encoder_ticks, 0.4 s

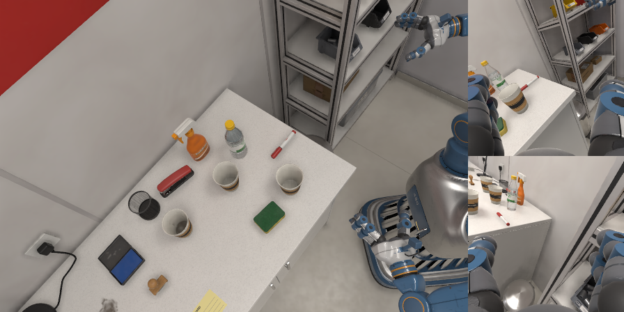R joints 73 -26 -18 132 78 83 -50, 212 -452 1153, 99 -2 -10, 1 -98 21, 109, tips 0 -67 117, 15 64 118, -15 64 118. L joints -2 14 -20 109 69 88 -55, 431 116 1129, 11 -99 -7, -94 -8 -32, 115, tips 0 72 116, 15 -71 117, -15 -71 117. Torso joints 70. Camera 685 332 2076, 12 -44 -89, -98 8 -17
2878,1755,1838,3554,2940,2991,1483,109,0,-67,117,15,64,118,-15,64,118,2020,2203,1821,3285,2828,3047,1426,115,0,72,116,15,-71,117,-15,-71,117,70

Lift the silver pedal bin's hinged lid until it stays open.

2870,1730,1998,3506,2854,2837,1605,89,0,-58,116,15,57,118,-15,57,118,2020,2203,1821,3285,2828,3047,1426,115,0,72,116,15,-71,117,-15,-71,117,70
